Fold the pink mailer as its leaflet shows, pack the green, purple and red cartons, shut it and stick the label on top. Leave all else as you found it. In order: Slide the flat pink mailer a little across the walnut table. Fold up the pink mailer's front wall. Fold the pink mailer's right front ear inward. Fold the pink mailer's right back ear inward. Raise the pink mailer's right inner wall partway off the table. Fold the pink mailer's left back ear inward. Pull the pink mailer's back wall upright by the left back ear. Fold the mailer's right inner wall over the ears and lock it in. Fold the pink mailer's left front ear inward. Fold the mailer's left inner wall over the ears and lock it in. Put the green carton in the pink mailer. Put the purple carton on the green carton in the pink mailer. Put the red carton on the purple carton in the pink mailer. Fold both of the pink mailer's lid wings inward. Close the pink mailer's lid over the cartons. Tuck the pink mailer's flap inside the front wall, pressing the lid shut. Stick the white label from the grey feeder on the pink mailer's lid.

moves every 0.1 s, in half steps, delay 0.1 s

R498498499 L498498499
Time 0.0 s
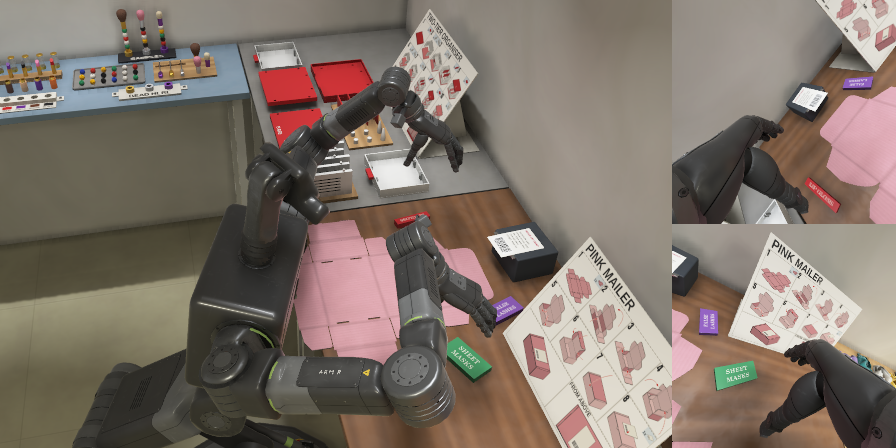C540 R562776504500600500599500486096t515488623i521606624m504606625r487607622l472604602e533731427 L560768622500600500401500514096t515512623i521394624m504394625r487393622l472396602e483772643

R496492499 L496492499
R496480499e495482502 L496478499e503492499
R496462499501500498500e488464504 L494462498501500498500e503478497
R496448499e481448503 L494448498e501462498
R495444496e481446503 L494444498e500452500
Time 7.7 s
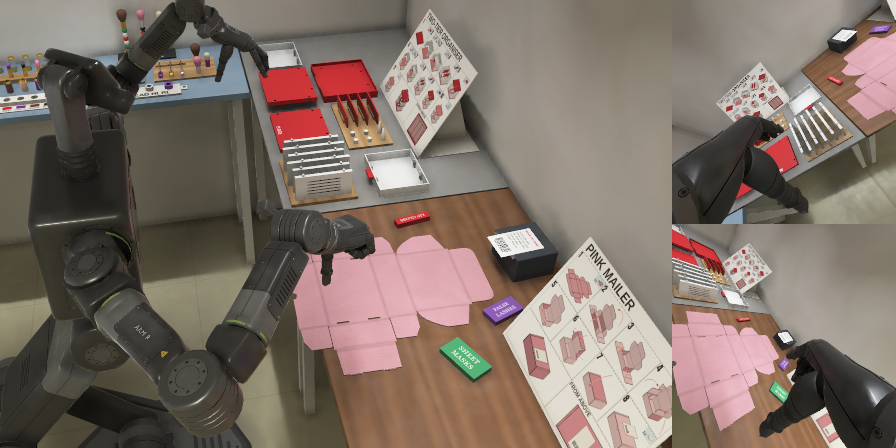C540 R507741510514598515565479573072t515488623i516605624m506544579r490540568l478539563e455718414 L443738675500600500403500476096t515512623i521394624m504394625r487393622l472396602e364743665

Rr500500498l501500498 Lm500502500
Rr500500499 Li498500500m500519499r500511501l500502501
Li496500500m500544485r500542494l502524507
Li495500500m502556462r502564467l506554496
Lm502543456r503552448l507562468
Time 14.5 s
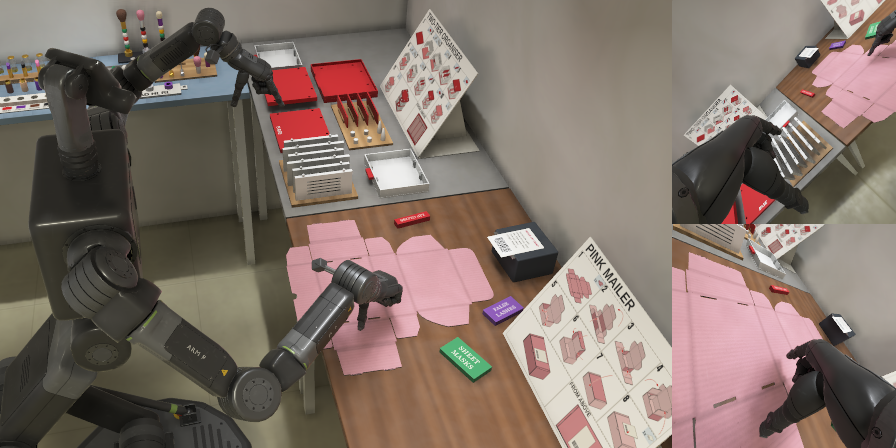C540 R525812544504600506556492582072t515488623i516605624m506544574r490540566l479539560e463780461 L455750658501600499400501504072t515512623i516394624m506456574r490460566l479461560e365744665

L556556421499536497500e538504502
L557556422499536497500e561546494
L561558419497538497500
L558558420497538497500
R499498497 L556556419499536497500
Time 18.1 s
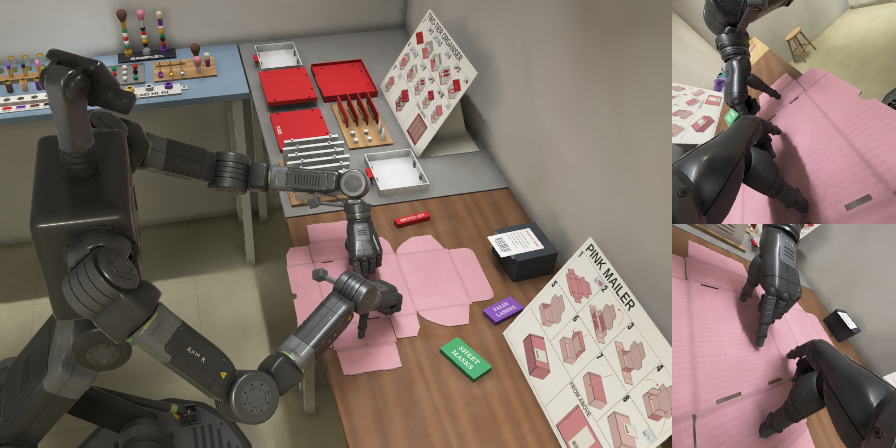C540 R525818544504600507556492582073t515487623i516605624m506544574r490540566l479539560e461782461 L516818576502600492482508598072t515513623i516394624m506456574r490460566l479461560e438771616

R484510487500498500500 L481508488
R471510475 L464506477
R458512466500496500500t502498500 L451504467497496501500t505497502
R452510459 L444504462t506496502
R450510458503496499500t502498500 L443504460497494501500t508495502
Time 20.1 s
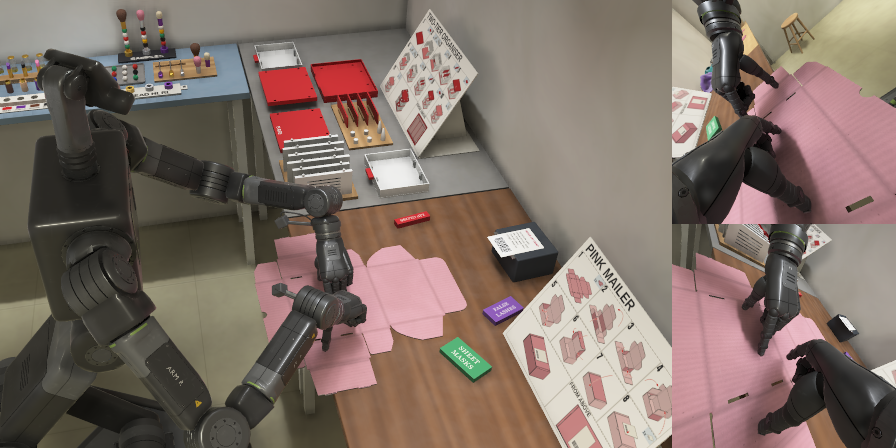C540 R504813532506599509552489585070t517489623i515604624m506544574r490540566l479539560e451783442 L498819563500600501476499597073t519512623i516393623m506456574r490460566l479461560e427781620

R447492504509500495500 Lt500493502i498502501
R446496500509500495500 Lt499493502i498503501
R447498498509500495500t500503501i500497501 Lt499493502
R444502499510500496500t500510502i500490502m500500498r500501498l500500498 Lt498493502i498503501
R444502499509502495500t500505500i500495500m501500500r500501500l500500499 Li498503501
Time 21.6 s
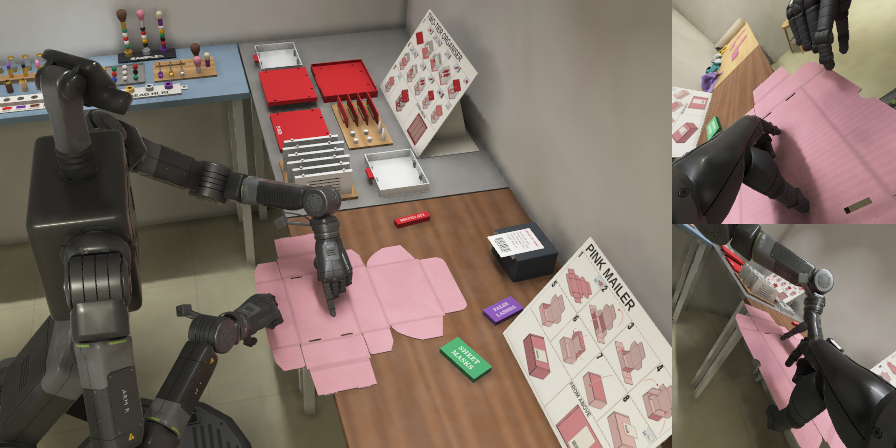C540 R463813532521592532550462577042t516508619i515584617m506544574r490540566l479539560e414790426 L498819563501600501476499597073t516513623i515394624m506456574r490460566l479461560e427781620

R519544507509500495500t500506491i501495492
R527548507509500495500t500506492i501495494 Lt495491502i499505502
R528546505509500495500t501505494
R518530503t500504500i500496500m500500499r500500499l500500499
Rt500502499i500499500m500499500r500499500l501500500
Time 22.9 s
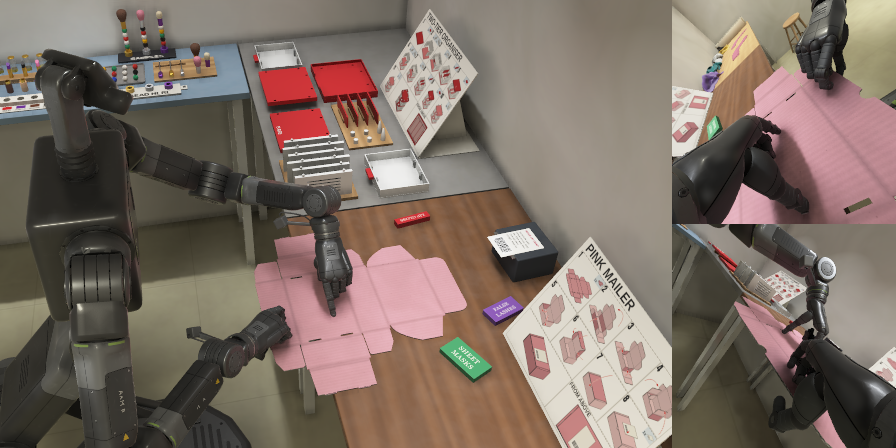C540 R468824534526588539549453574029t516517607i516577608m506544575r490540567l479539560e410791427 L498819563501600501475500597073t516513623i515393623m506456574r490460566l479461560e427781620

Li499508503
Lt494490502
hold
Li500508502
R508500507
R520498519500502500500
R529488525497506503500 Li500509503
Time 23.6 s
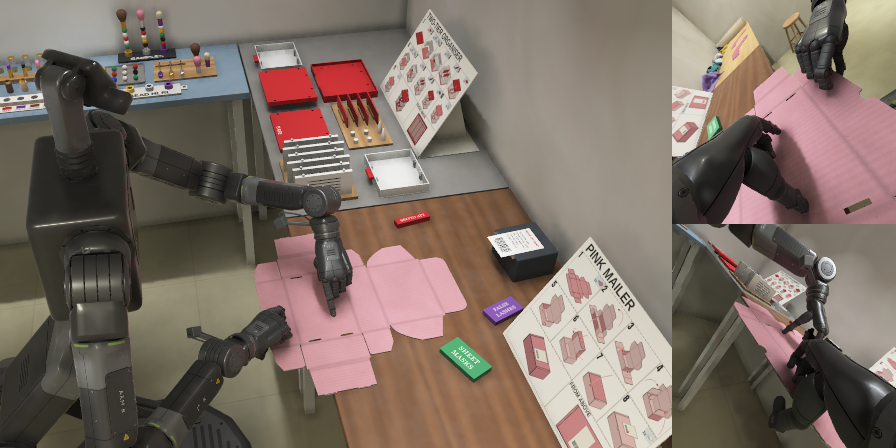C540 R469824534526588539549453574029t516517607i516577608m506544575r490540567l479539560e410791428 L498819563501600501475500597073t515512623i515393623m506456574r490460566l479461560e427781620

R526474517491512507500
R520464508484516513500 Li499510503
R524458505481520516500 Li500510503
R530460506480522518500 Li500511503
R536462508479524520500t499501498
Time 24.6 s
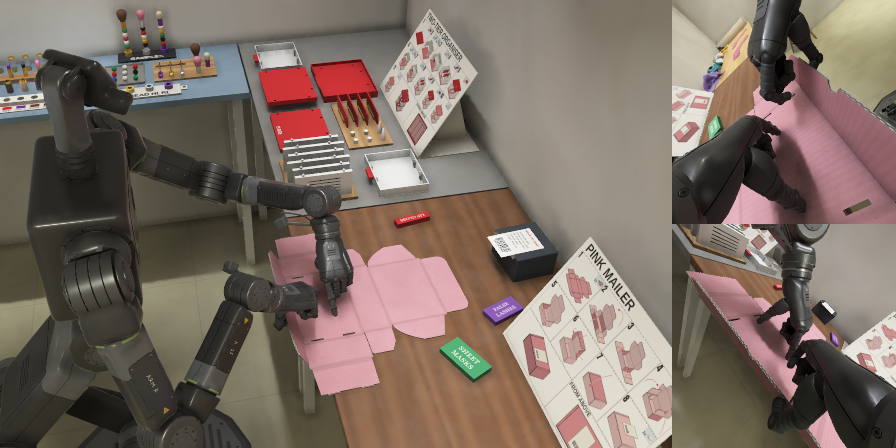C540 R484812538511599508579486560030t517516607i516577608m506544575r490540567l479539560e428802457 L498819563501600501475500597071t512512623i514395624m506456574r490460566l479461560e427781620

R570512509497526501500
R557518508500520500500t498502498 Lt501495501i503514504
R535512505
Rt498501499 Lt502496501
hold
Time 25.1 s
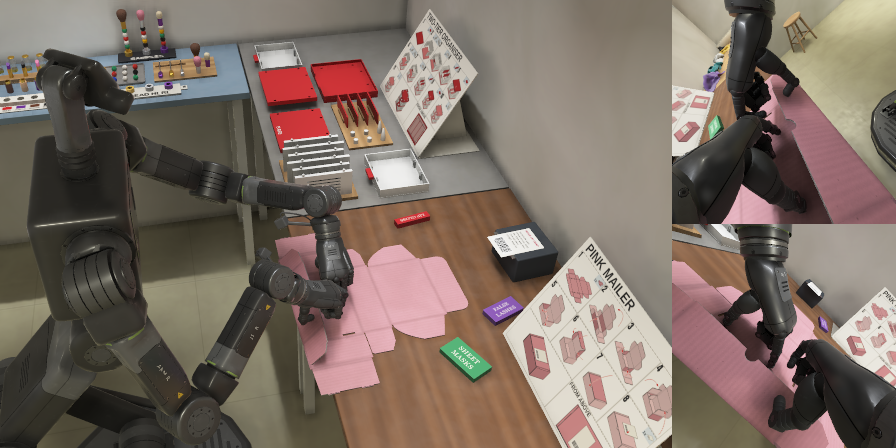C540 R496813540509599505589490544028t516518606i516577608m506544575r490540567l479539560e433802467 L499819563501600501475500597071t513511623i515394623m506456574r490460566l479461560e427781620

R497498497498498499500 Li503514504
R479490494498492499500 Lt502497501
R460486492500484500500t499500499 Lt503497501
R445490493500476500500t499499500
R441500491501472496500
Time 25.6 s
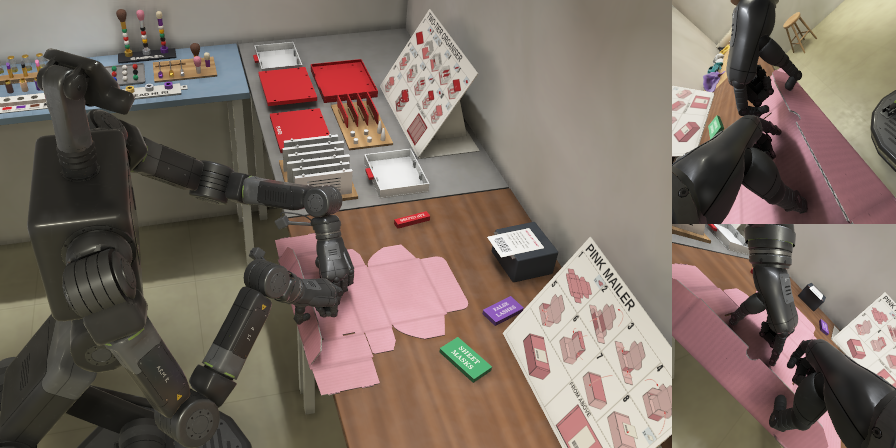C540 R492811539509599506587489549027t515518606i516577608m506544575r490540567l479539560e432802464 L499819563501600500475500597071t514512623i515395624m506456574r490460566l479461560e427781620

R443510492506470491500t500498500
R457512495509476489500
R477506497t501499500 Lt503496501i502513503
R494502500503496499500
hold
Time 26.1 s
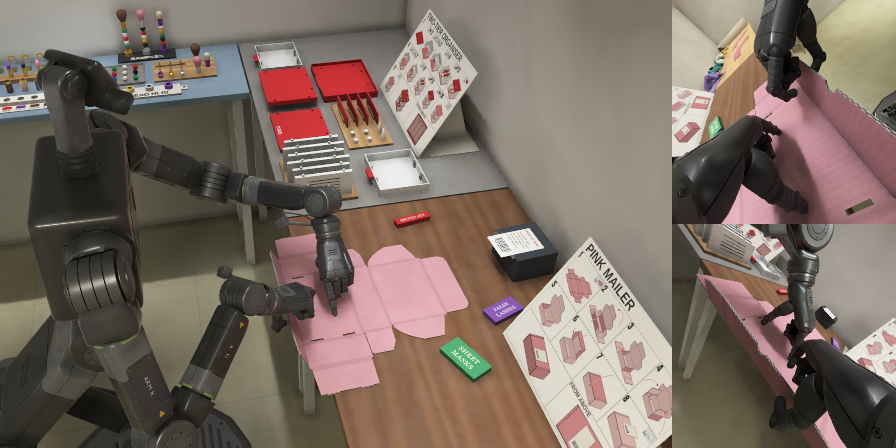C540 R480812537514598512574482565029t515517607i516577608m506544575r490540567l479539560e424802452 L499819563502600500475500597072t514512622i515396624m506456574r490460566l479461560e427781620

hold
hold
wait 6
Lt504496500
hold
Lt504496501
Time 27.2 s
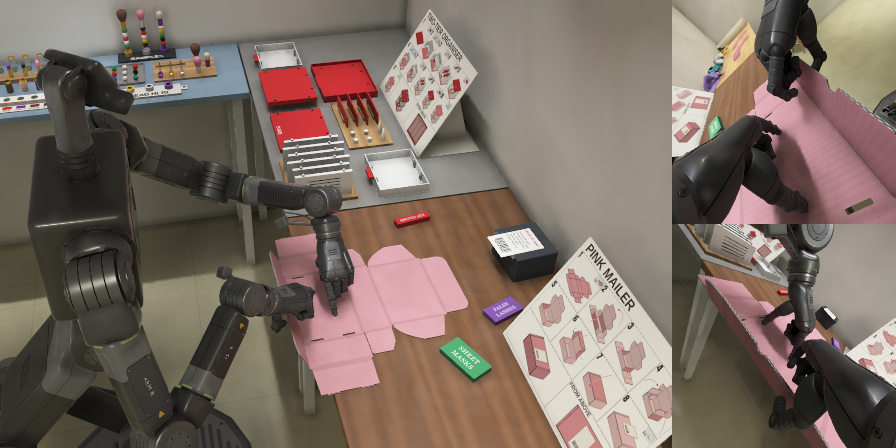C540 R480813537514598512574482565029t516517607i516577608m506544575r490540567l479539560e424801452 L499819563502600500475500597071t515512622i516395624m506456574r490460566l479461560e427781620

Lt506496501
Li501514503
Lt504495501
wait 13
R486470486506490496500 Li502514504
R475444466510480491500
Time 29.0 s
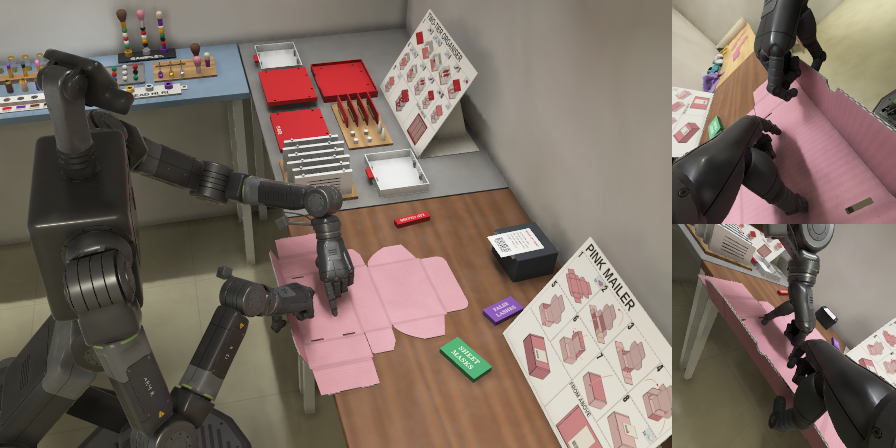C540 R480813537514598512574482565029t516517607i516577608m506544575r490540567l479539560e424801452 L499819563501600500476500597072t515512622i515395623m506456574r490460566l479461560e427781620

R488444444513472488500
R512468434514470486500
R524508436513476488500
R526544450512482492500
R526552472506488496500
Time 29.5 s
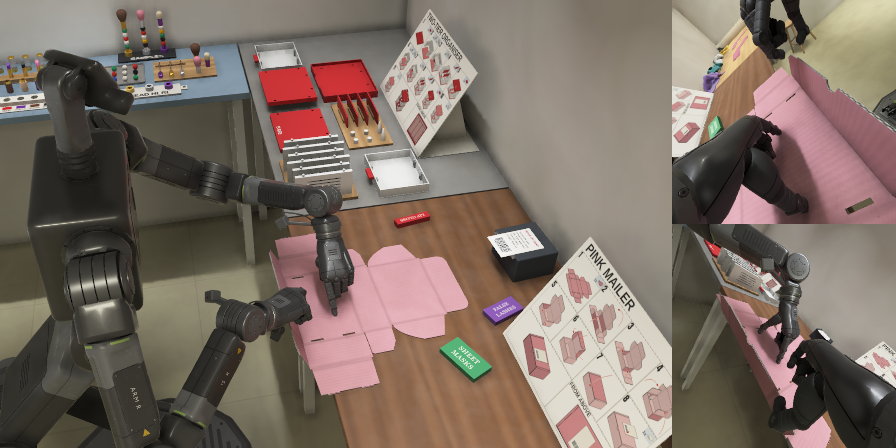C540 R480804525520594526556467576029t516517607i516577608m506544575r490540567l479539560e422789427 L499819563501600500475500597071t516512622i515396624m506456574r490460566l479461560e427781620

R532538489500492500500
R541512506497488503500
R549492518494480504500 Lt503496501
R549482528491472505500
R542482541490466504500
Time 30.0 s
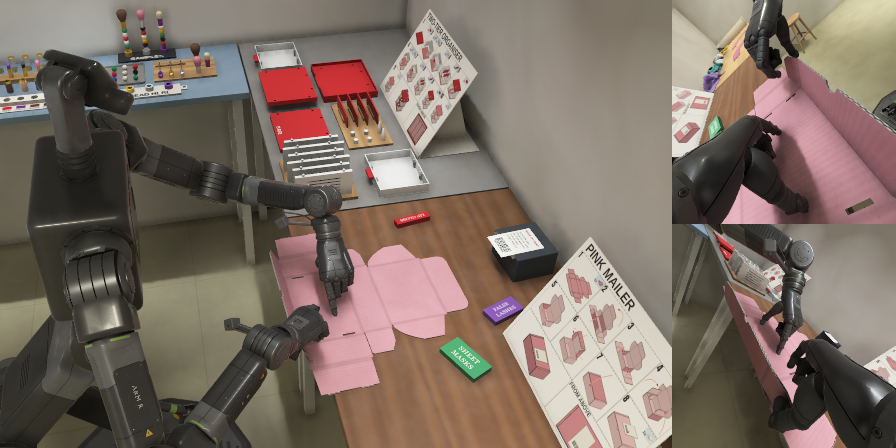C540 R488811522516594529545467583029t516517607i516577608m506544575r490540567l479539560e430781422 L499819563502600500475500597071t516512622i515396624m506456574r490460566l479461560e427781620

R525482555493464501500
R508484561496464500500
R489490560497470501500 Lt502496501i501513503
R477496558499476502500
R464504552500486500500
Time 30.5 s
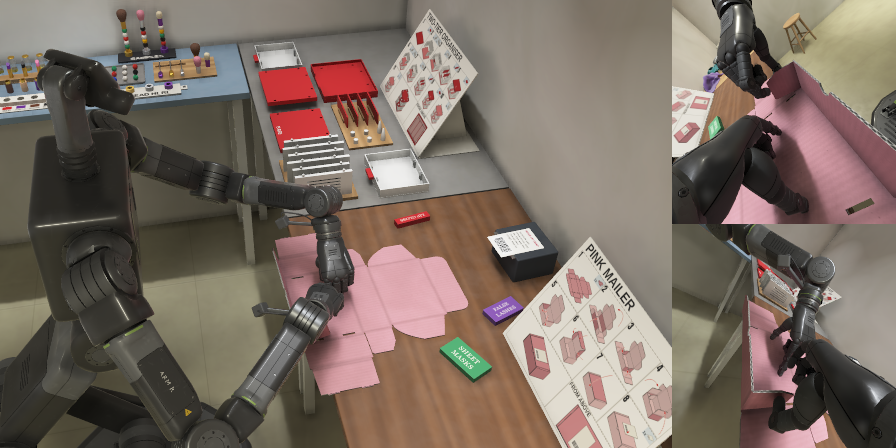C540 R493807535506596527519472594029t516516607i516577608m506544575r490540567l479539560e448780434 L499819563501600500475500597071t516512622i516396624m506456574r490460566l479461560e427781620

R459508544500494500500
R455512531t501500500
R462512519
R475510509
hold
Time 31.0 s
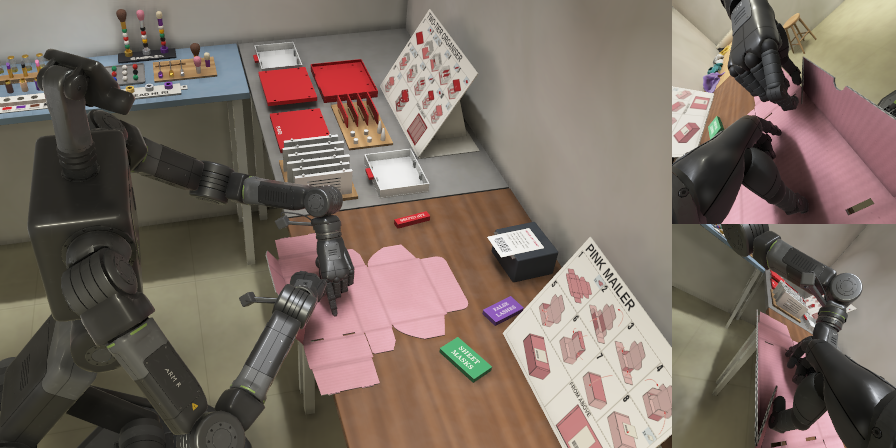C540 R483809544504596527512473595029t516517607i516577608m506544575r490540567l479539560e448784440 L499819563501600500476500597071t516512622i515396624m506456574r490460566l479461560e427781620

R504498500
R514496497 Lt501496501
R531490487
R546484476
R550486462500506500500
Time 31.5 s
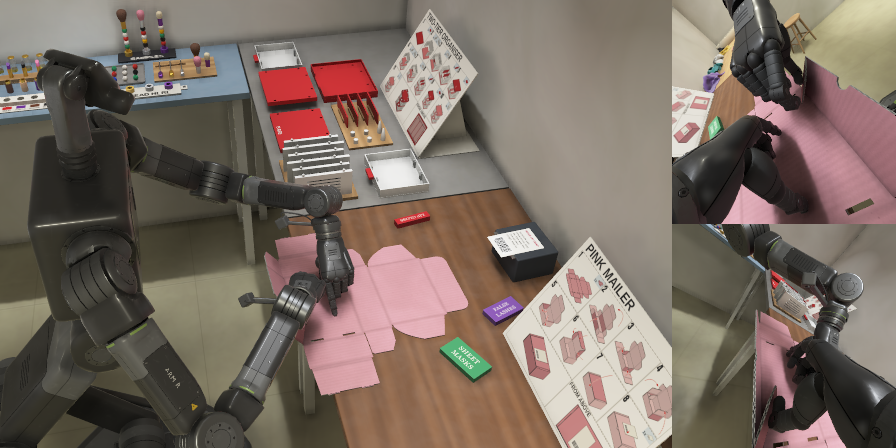C540 R484809543504596527513473595029t516517607i516577608m506544575r490540567l479539560e448783439 L499819563501600500475500597071t515512622i515396624m506456574r490460566l479461560e427781620

R541492452500512500500
R529500445500522500500
R518504445500528500500
R508506464500520500500
R503502486
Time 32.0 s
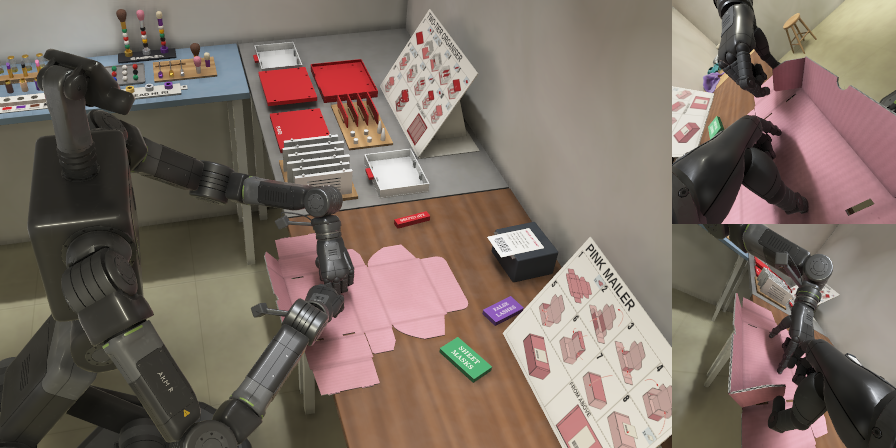C540 R494808531507596527526472593029t516517607i516577608m506544575r490540567l479539560e446779431 L499819562501600500475500597071t515512622i515396624m506456574r490460566l479461560e427781620

hold
L495524507505500504500
hold
Li502513503
hold
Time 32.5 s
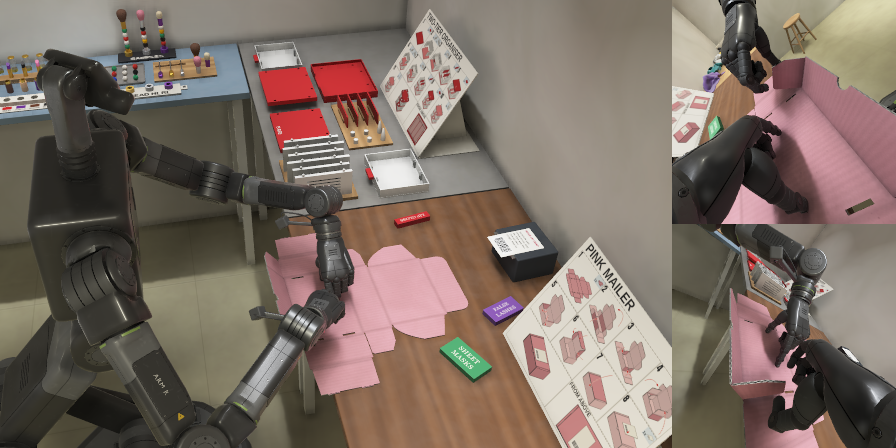C540 R494808529508596526529472592029t516517607i516577608m506544575r490540567l479539560e444778429 L499819562501600500475500597071t515512622i515396624m506456574r490460566l479461560e427781620

hold
hold
R499500502
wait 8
Lt500496501
hold
hold
hold
hold
hold
Lt500496500
hold
hold
hold
hold
hold
Li501513503
hold
Lt500496501
hold
R501500503
hold
hold
hold
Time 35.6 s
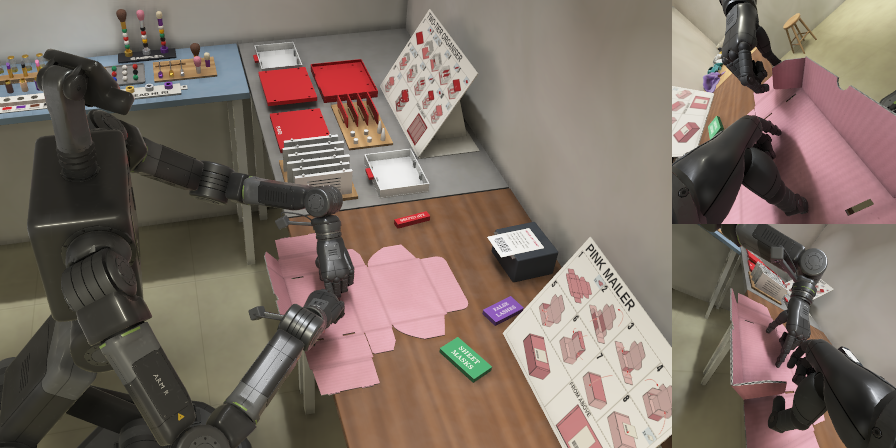C540 R494808529508596526529472592029t516517607i516577608m506544575r490540567l479539560e444779429 L499819563501600500475500597071t515512622i515396624m506456574r490460566l479461560e427781620

hold
Li502513503
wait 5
R506500500500498500500 L493522506
R531502497500486494500 L493512506
R559504493503474488500 L491500505505496504500
R574504493504468484500 L488490504503484503500
R577502492504466484500 L485486500502472501500t500501501
R574502493503464482500 L482482497501466498500t500503500
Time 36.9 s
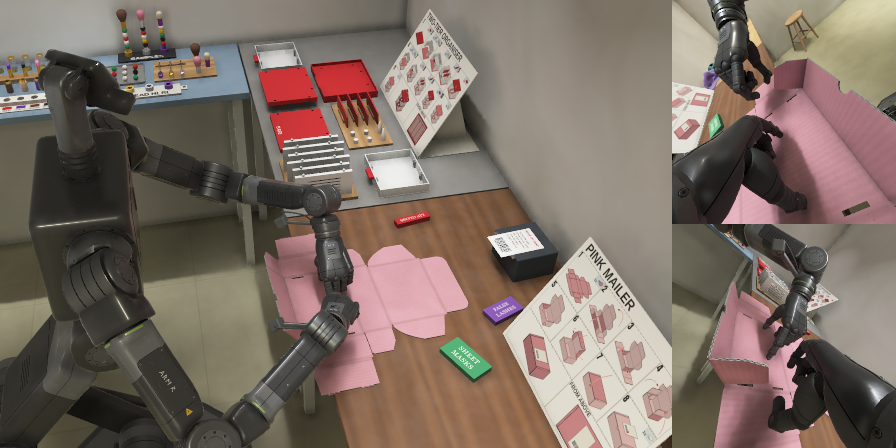C540 R504809528511595529513469594029t516517607i516577608m506544575r490540567l479539560e449777432 L498818563500600501471499596063t515508623i517404626m506456574r490460566l479461560e426781621

R575500491503464482500 L483480495501462498500t500503500i499492499
R573502491503464482500 L481484494500462500500t500502500i498487498
R570502492504466484500 L481488494498462499500i498488497
R556504495503474486500 L480496496498462499500i499494498
R541502495502482490500 L478502495500462500500
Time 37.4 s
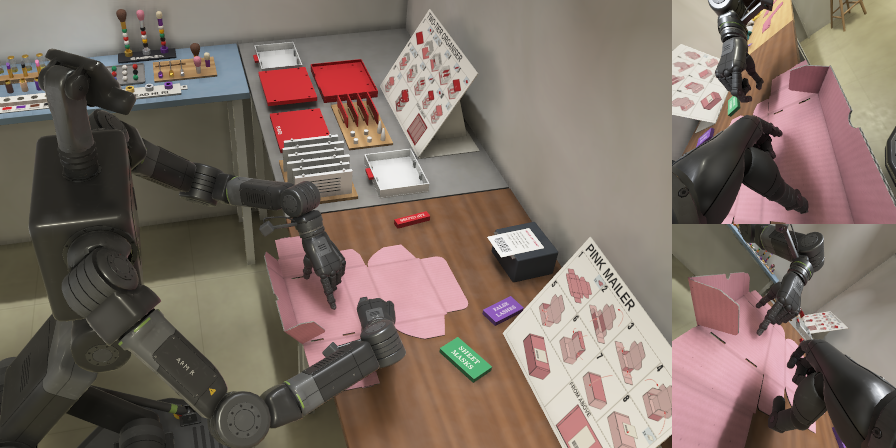C540 R524810526513592537478466591029t516517607i516577608m506544575r490540567l479539560e462775447 L493814561500600501441499581071t515512623i515397625m506456574r490460566l479461560e419786623

R521500496499490493500 L479508494500466500500
R505498498499496497500 L483512495498470499500
L488518497498480499500
L492522499501490498500
L494520500502496494500
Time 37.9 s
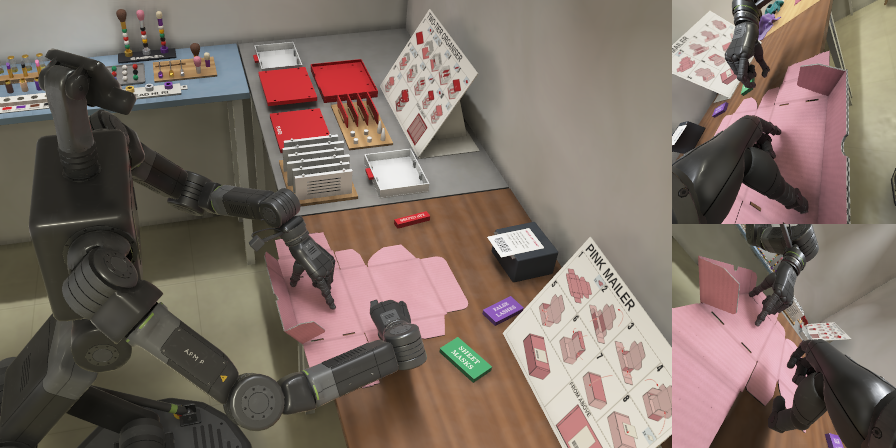C540 R530810525514591539468467589029t516517607i516577608m506544575r490540567l479539560e466773452 L489817560500600500421500561072t515512623i515394624m506456574r490460566l479461560e412791622

L496514500503498488500
R497504503 L494508500505500483500
R499510504 L491508501507500477500
R499516504 L493508501507500473500t501498501
R499518504 L493508501506502474500t502498501
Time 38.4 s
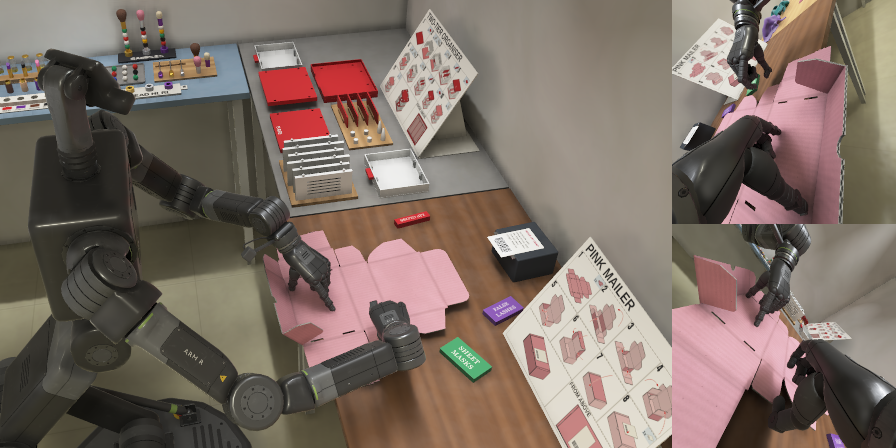C540 R530811526514591539468467589029t516517607i516577608m506544575r490540567l479539560e466773453 L489819560512599503420508559073t514514622i515395624m506456574r490460566l479461560e407793622

R499512504 L495508502504502484500
Lt502497501
hold
hold
Li501499500
hold
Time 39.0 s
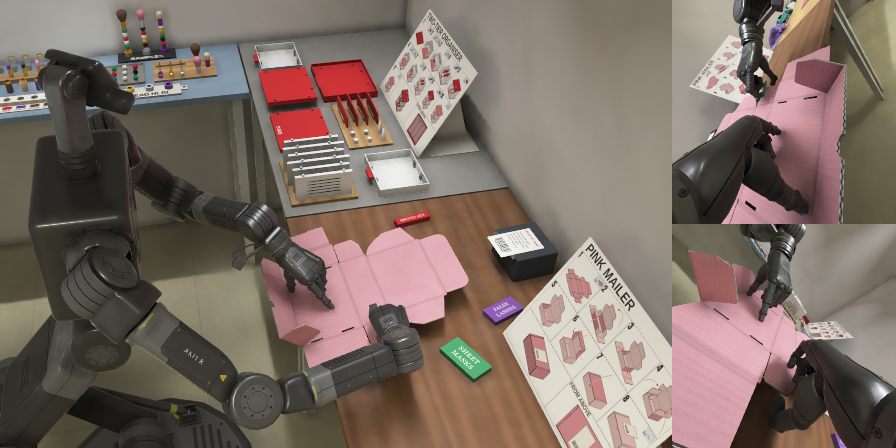C540 R530814526514591539468467589029t516517607i516577608m506544575r490540567l479539560e465774454 L488819560524597506422516560073t515513622i515394624m506456574r490460566l479461560e402795622

R498496499 Lt502496501
hold
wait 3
Lt502495502
hold
hold
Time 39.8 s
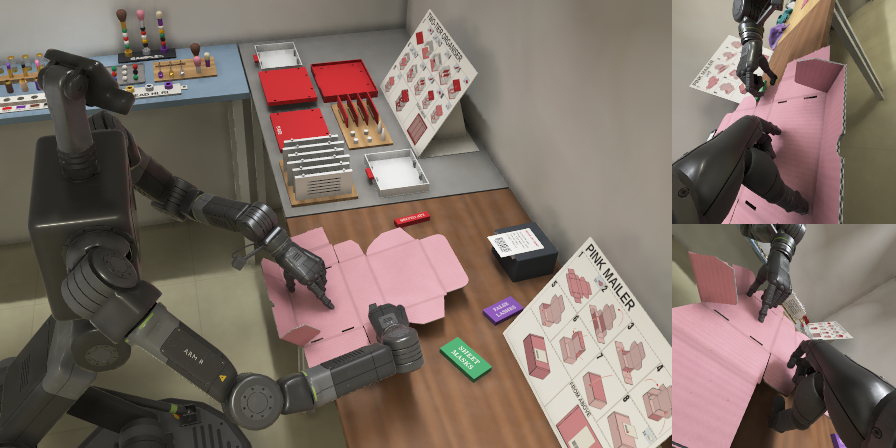C540 R529814526514591539468467589029t516517607i516577608m506544575r490540567l479539560e465774453 L488819560524597506422516560073t515513623i515394624m506456574r490460566l479461560e402795622

R500512511499500502500 Lt502495501
R502522522498500506500 Li501500500
R497518533498500506500
R495504535498500506500 L501508503499500504500
R493494523498500510500 L502508501496500511500t502495501
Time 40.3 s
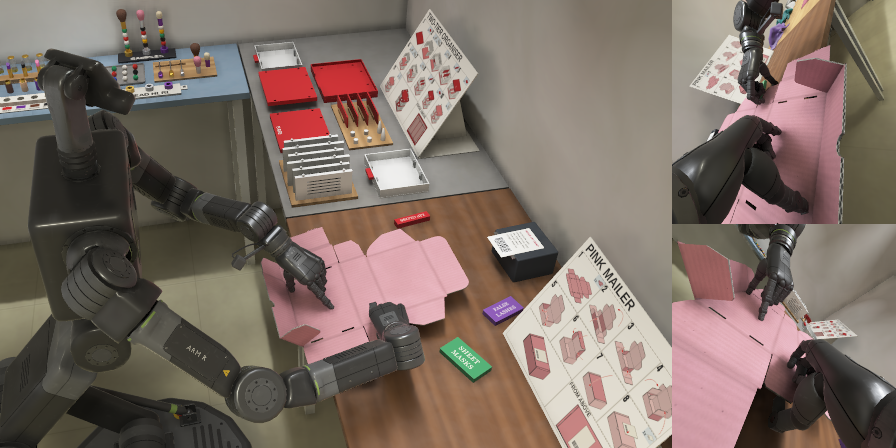C540 R529817531511592538469467589029t516517607i516577607m506544575r490540567l479539560e466774458 L488818560524597506421515560072t515513622i516395624m506456574r490460566l479461560e402795622

R497486512497500518500 L504508501494500519500
R501486509495500522500 L506510502494500526500
R500488515493500523500 L506510502494500526500
R499484523494500519500t499500500 L504510501494500521500
R496480531497500514500 L502510501495500517500i500499500
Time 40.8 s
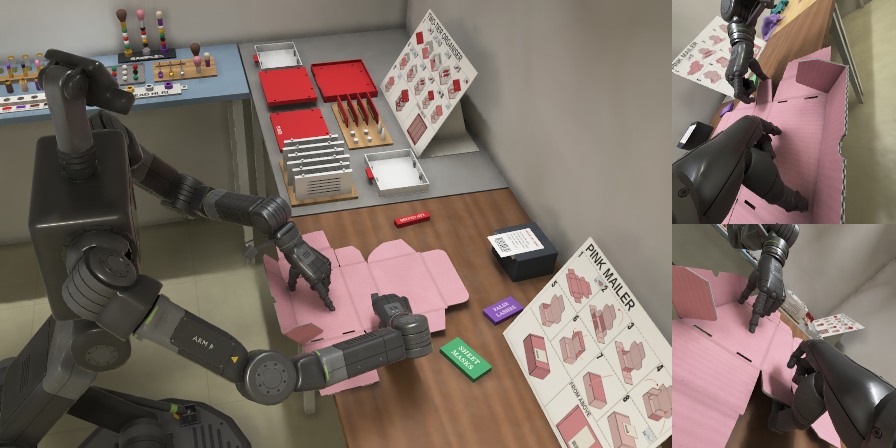C540 R528815535496594534475466591029t517516607i516577608m506544575r490540567l479539560e470771464 L489819560506600502419504559071t515511623i516394624m506456574r490460566l479461560e408793622

R492476542
R488476551
R483486558t500501500 Li500501500
R483500558
R485518554t500501499
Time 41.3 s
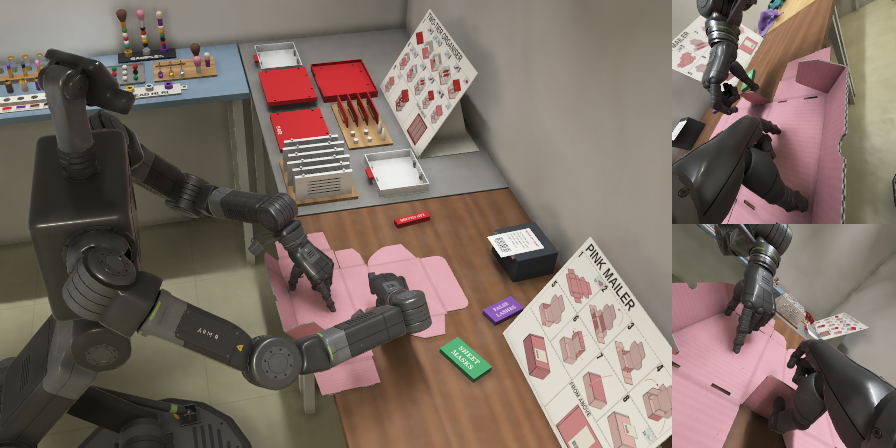C540 R525810547492594533476466591030t516516607i516577608m506544575r490540567l479539560e472769471 L489819560501600500419500559071t515511623i515393623m506456574r490460566l479461560e411792621

R487530549t500501499 Li500501501
R490530535
R494522519e500498515 Li500502501
R498512506
R501500498 Li500502501
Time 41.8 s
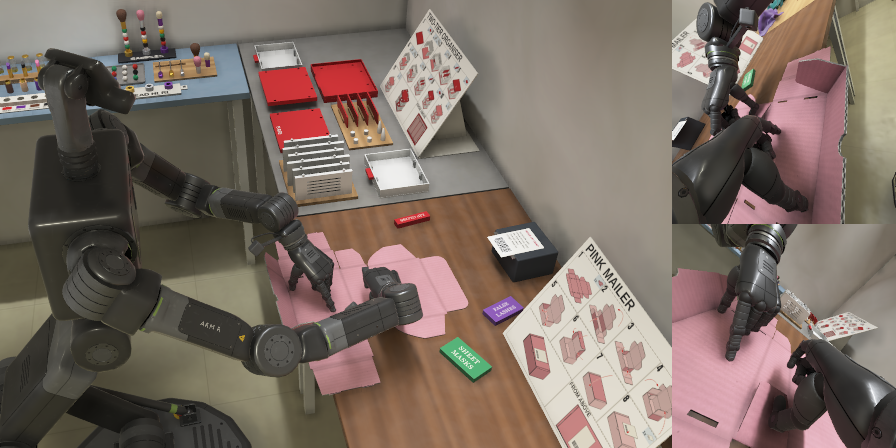C540 R523817556492594533476466591028t516517606i516577608m506544575r490540567l479539560e472771479 L489819560500600500419500559071t515511623i515394623m506456574r490460566l479461560e411792621

R502482486
R508466471t500499500
R512464455
R514472445
R515490437 Li500502501
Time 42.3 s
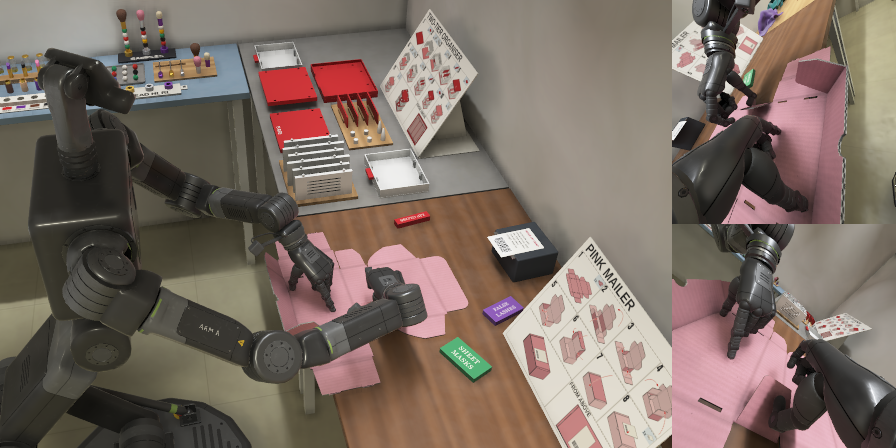C540 R525811550492594533476466591029t516517607i516577608m506544575r490540567l479539560e473769474 L489819560500600500419500559071t515511623i515394624m506456574r490460566l479461560e411791621

R514500439
R509480450
R497448464
R474426474
R454426481
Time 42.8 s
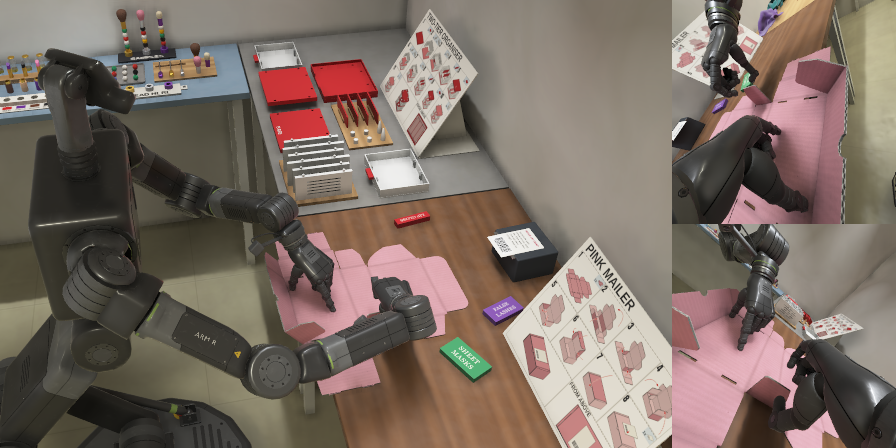C540 R526804537492594534476466591029t516517607i516577608m506544575r490540567l479539560e472768465 L489819560500600500419500559071t515511623i515394624m506456574r490460566l479461560e411791621

R463452490 Li500503501
Lt502497500
R497498501
hold
hold
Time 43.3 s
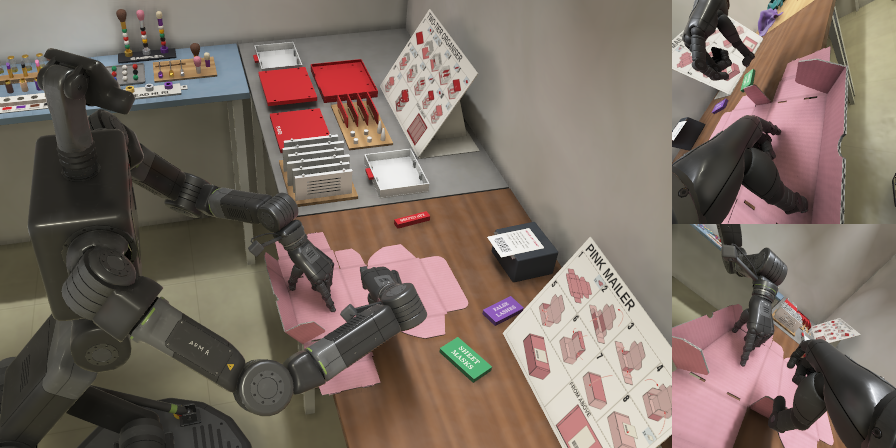C540 R520796535492594533476466591029t516517607i516577608m506544575r490540567l479539560e470768456 L489819560500600500419500559071t515511622i515394624m506456574r490460566l479461560e411792621

hold
hold
Li501503501
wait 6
Li501504501
Li501505501
hold
Li500507502
Li500509503
Li500510503
Li500512503
Li500512503
Li500512503
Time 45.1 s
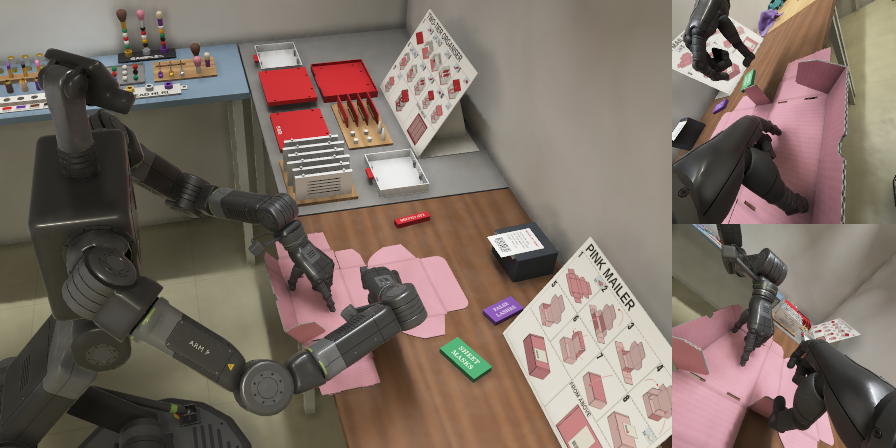C540 R520796535492594533476466591029t516517607i516577608m506544575r490540567l479539560e470768457 L489819560501600500419501559070t516512622i515397624m506456574r490460566l479461560e411792621

Li501512503
Lt501496501
hold
hold
Li501509502
hold
L495512502
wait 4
Lt501497500
Li502509502
hold
Rt500499502i499501503
Rt502495509i499508511
Rt502486515i498518516
Rt497477514i500524512
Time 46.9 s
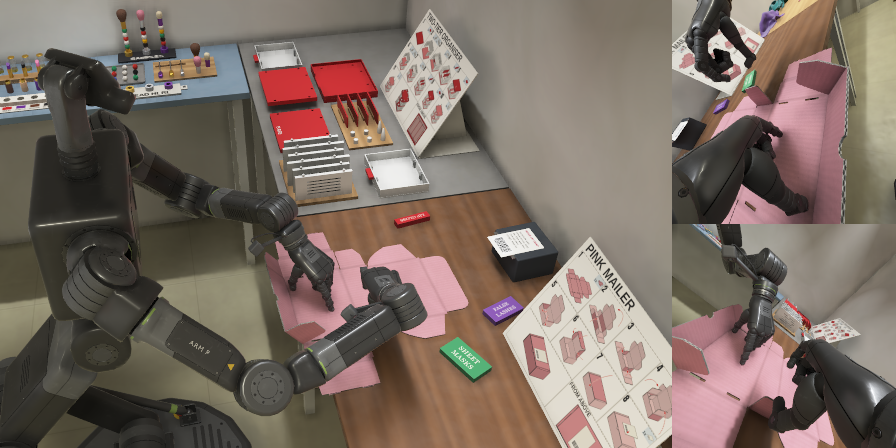C540 R520796535492594533476466591032t516515609i515580612m506544575r490540567l479539560e470768457 L489819560501600499419501559068t516511622i516400625m506456574r490460566l479461560e411792621

Rt497477508i501518505 Lt501497501i501509502
Rt500485502
Rt501494500i501503500
Rt500498500i500501500
hold
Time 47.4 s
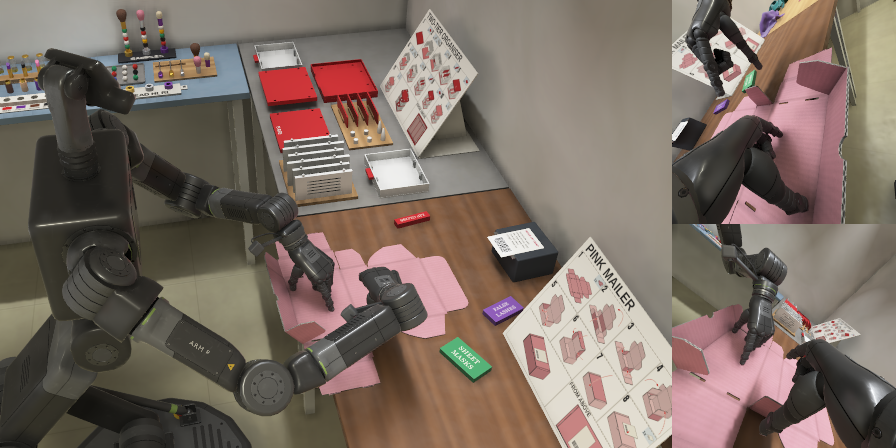C540 R521796535492594533476466591071t516489623i515606624m506544575r490540567l479539560e470768457 L490819560501600499419501559068t516511622i516400625m506456574r490460566l479461560e411792621

hold
Rt500499500
hold
hold
Lt502498500
hold
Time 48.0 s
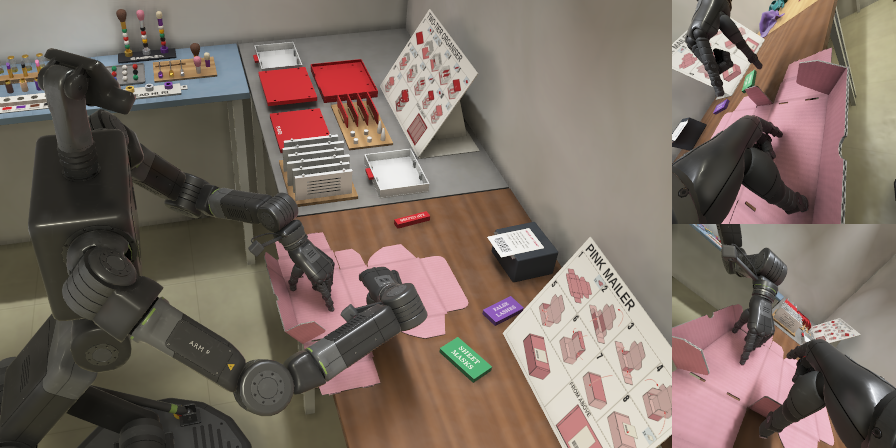C540 R521796535492594533476466591072t515488623i515606624m506544575r490540567l479539560e470768457 L490819560501600499419501559068t516511622i516400625m506456574r490460566l479461560e411792621

hold
Li500508502
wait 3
Li501507501
Lt503497501
Li501506501
hold
hold
Li501507501
Li501508502
hold
Li500509502
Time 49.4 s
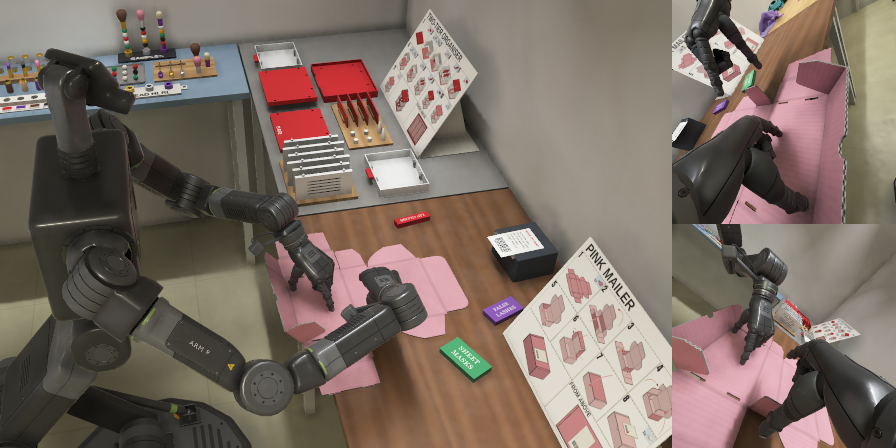C540 R520796535492594533476466591072t515488623i515606624m506544575r490540567l479539560e470768457 L489819560501600500419501559067t516511622i516400625m506456574r490460566l479461560e411792621

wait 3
Re497514514
Re491528529
Re488534536 L495512502501500503500
Re489530539 Li501508502
Re489528543
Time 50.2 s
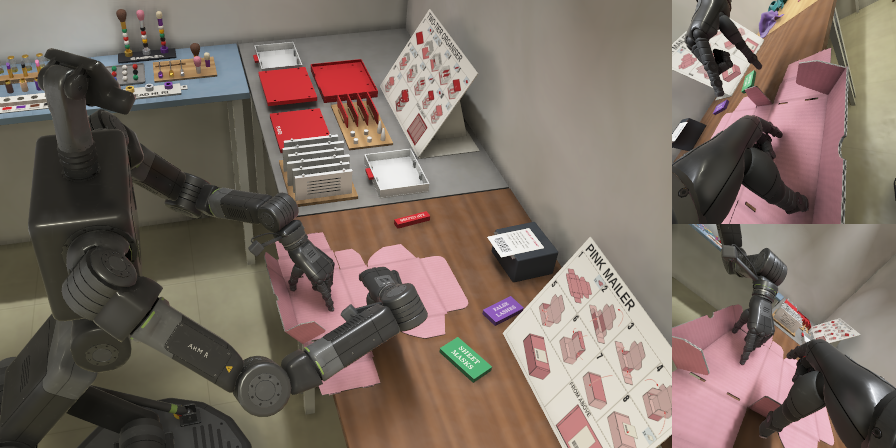C540 R521796535492594534476465591072t515488623i515606624m506544575r490540567l479539560e468773461 L489819560501600499419501559067t516511622i515401625m506456574r490460566l479461560e411792621

Re488524545
Re490522546
R500498500e493516538
Re495508522
hold
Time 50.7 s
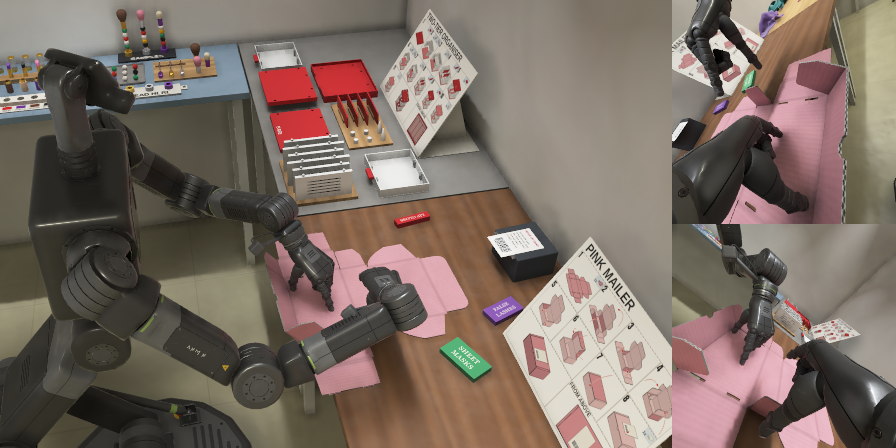C540 R521796535492594534476465591072t515488623i515606624m506544575r490540567l479539560e465779472 L489819560501600499419501559067t517510622i515401625m506456574r490460566l479461560e411792621

Lt502498500
hold
Li501507501
hold
hold
hold
Li501508502
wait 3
R487510484503512510500t500501500i500499500
R474522468505524519500t500502501
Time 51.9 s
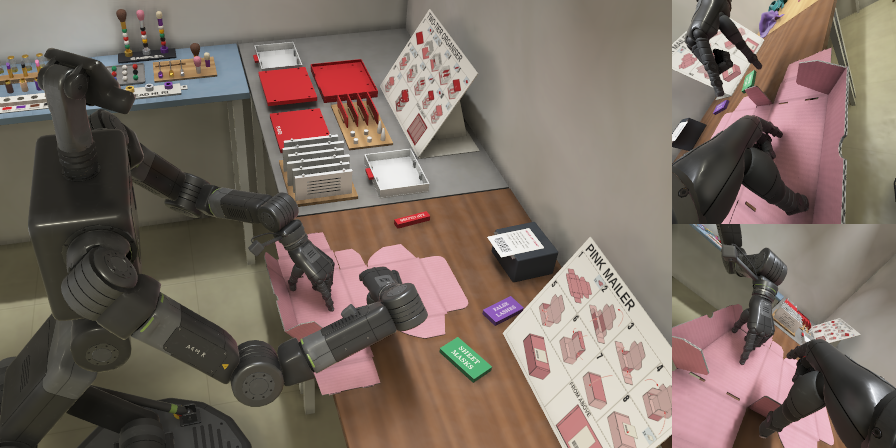C540 R521796535492594533476466591072t515488623i515606624m506544575r490540567l479539560e465779473 L489819560501600499419501559067t517511622i516400625m506456574r490460566l479461560e411791621

R468526457506530524500
R469522455506530524500t500502501i500499501 Li500508502
R471520454506528524500
R472518452506528524500t500501500i500498501
R472518452506530524500
